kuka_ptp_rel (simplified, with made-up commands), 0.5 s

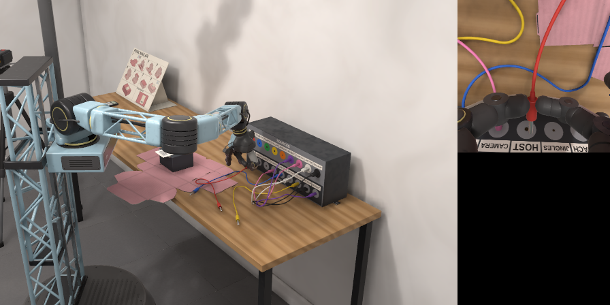R joints 40 85 81 111 -96 67 -55, 714 176 69, 19 17 -97, -61 79 2, 6, tips 0 -17 158, 30 95 176, 0 12 161, -30 95 177. Torso joints 538. Base. Camera 611 -1929 1112, 1 91 -42, 100 -1 0

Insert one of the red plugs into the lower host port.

PTP_REL {A1 -0.97, A2 1.18, A3 -1.20, A4 -1.46, A5 -1.07, A6 -0.31, A7 -0.50}
GRIP(0.0)
SET_thumb({thumb_x 0.0, thumb_y -4.9, thumb_z 3.0})
SET_index({index_x 0.0, index_y -1.1, index_z 1.1})
SET_middle({middle_x 0.0, middle_y 9.0, middle_z 6.0})
SET_ring({ring_x 0.0, ring_y -0.9, ring_z -0.1})
SET_torso({t1 3.3})
